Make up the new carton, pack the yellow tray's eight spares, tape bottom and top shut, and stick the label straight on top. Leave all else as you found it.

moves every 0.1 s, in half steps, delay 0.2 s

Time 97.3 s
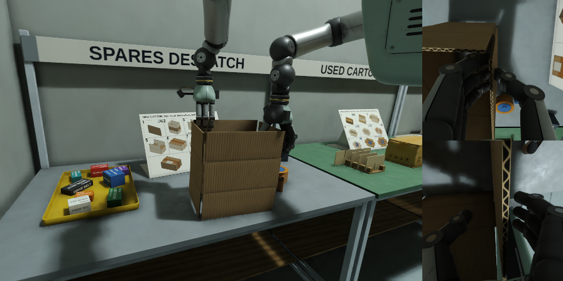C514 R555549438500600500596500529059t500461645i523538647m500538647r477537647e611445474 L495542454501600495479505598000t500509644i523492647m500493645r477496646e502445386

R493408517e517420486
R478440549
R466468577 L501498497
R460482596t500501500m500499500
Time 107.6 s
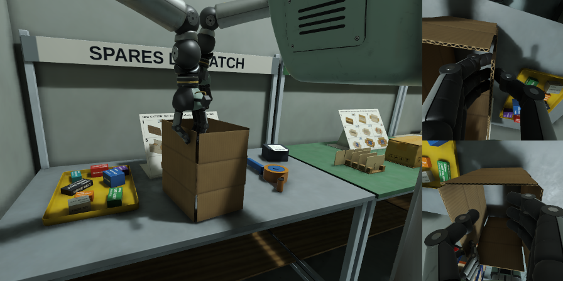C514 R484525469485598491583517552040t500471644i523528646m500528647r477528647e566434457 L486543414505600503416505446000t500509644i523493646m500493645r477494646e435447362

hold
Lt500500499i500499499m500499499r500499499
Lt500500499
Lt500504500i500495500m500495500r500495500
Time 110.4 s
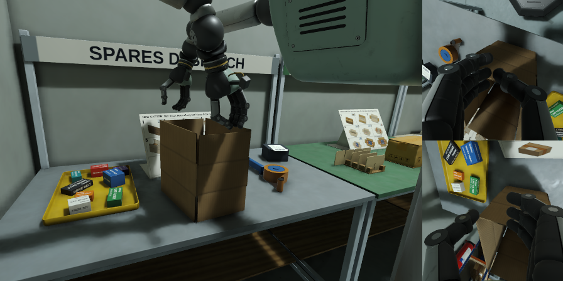C514 R461525481469593479577538552040t500471644i523528646m500528647r477528647e545445445 L515529406531593521423538448000t500508643i523492646m500492645r477491646e431443354

Lr500497502
hold
hold
R506544486500498500500 L510540493500496500500e501522510
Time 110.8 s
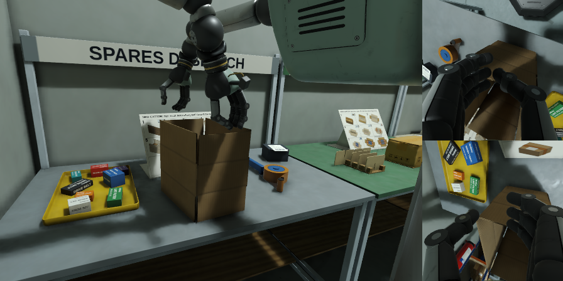C514 R461525481469593479577537552040t500471644i523528646m500528647r477528647e546445445 L515529406531593521423538448003t500511644i523490646m500490646r477490647e431443355

R508584473500496500500 L516578491500494500500
R517574465500496500500 L507570499
R522538465 L495538510500498500500
R528510463503498503500 L489512521499498499500
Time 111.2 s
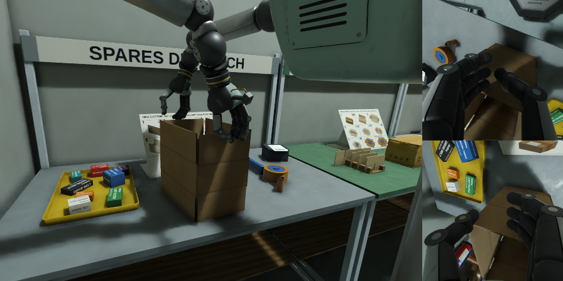C514 R462538477470593478576537554040t500471644i523528646m500528647r477528647e548450447 L517541405531593521424538446004t500512644i523490647m500490646r477490647e432450357

R531496460505498506500 L485500525494498497500
R531492463510500507500 L481498529492500494500
R528498463510500507500r500499499 L479500531490500493500
R525504463508500506500 L478502532490500493500
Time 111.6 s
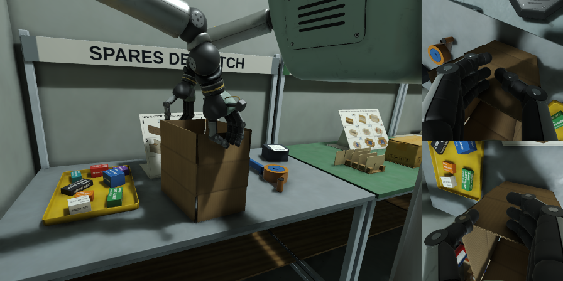C514 R468539469466593483574537556040t500471644i523528646m500528647r477529647e561446457 L513543410533593518426537444004t500512644i523490647m500490646r477489647e432452357

R525510463508500506500 L476506533490498493500
R524514467508500506500 L478510529492498494500r500501499
R524518470508500506500 L481514526492500494500
R521520472507500504500 L482518525492500494500
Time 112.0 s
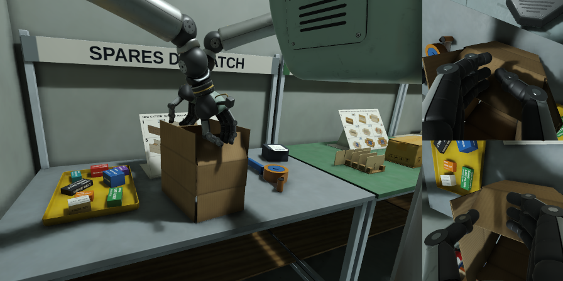C514 R472540463461592490572537559040t500471644i523528646m500528647r477527646e570446462 L509544416539592511428537441004t500512644i523490647m500490646r477489647e432453358

R519524474506500503500 L484520521493498496500
R516528476503500503500 L485524517496498498500
R515530481r500502501 L488526514e508506517
R512530486 L491524511r500501500
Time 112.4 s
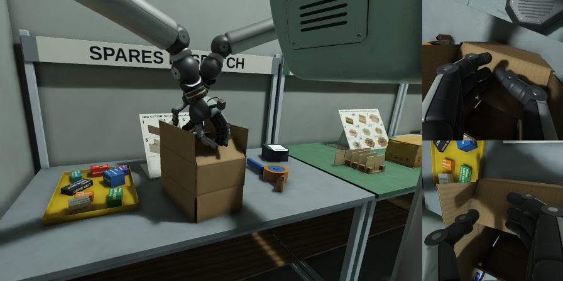C514 R475544458458590495570536562040t500471644i523528646m500528647r477526646e575448464 L506549421542591506429537439004t500512644i523490647m500490646r477489646e434456360

R510528488r500503501 L493522510
R507526490r500504501 L496520507
R507526490 L496518504
R504518493r500505502 L499512501
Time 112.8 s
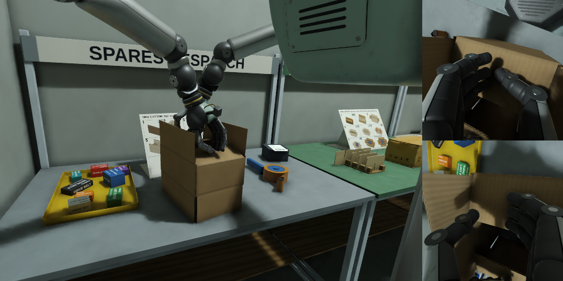C514 R477549456458590495570536561040t500471644i523528646m500528647r477526646e576451464 L504553423542591506430537439004t500512644i523490647m500490646r477490646e435457362

Rr500505502 Lt500501501r500501501
hold
Rr500506502 Lt500502502
hold
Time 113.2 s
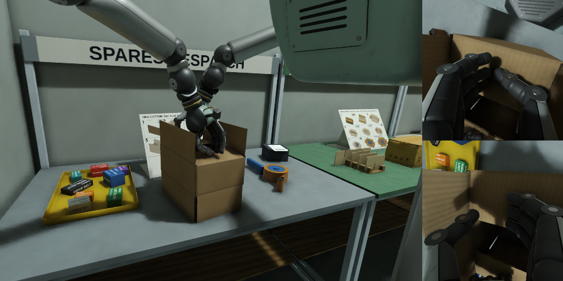C514 R477551456458590494570536561040t500471644i523528646m500528647r477526646e575452464 L504554423542591506430537439003t500511644i523490647m500490646r477490647e435458362

Lt500503501
R503504497t500498500i500501500m500501500r500507501 L501502499t500504501i500499500m500499500r500499500
R501470501t500495500i500505500m500505500r500512501 L506466492
R498424504t500491501i500508500m500508500r500516501 L512422483t500504502
R497394506t500489501i500511500m500510500r500519500 L518394478t500501500
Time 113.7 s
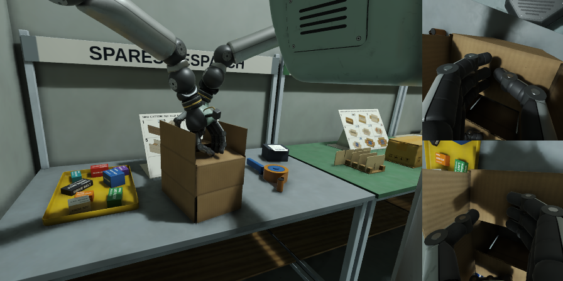C514 R477551455458591494570536561041t500470644i523529646m500529647r477528647e576451464 L504554423542591506430536439004t500511645i523489647m500490646r477490647e434456361

R501392501500502500500t500488500i500511500m500511500r500519498 L518390475499500499500e496440484
R506414497494512497500t500487500i500512500m500512500r500514498 L502412487503500494500t500499499
R510440496486526491500t500487500i500512500m500512500r500506499 L483438505510500488500
R517476492478540488500t500487500i500512500m500512500r500503500 L463466524518500481500
